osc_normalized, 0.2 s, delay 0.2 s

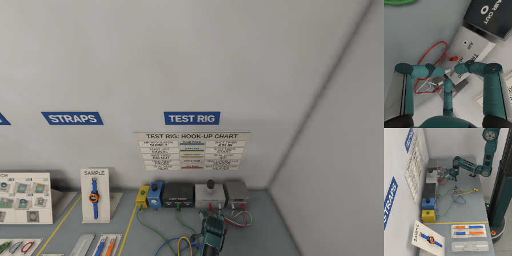R 435 -101 886, 72 -11 -69, 68 -12 73, 25, tips 0 -16 135, 20 11 137, -20 11 137. Base. Head 0 33. Camera 119 0 1668, 84 0 -55, 0 -100 0

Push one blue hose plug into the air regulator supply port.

[-0.082, 0.054, 0.004, 0.032, 0.009, -0.220, 0.59, 0.000, 0.000, 0.000, 0.000, 0.000, 0.000, 0.000, 0.000, 0.000, 0.000, 0.000, 0.000, 0.000, 0.000]
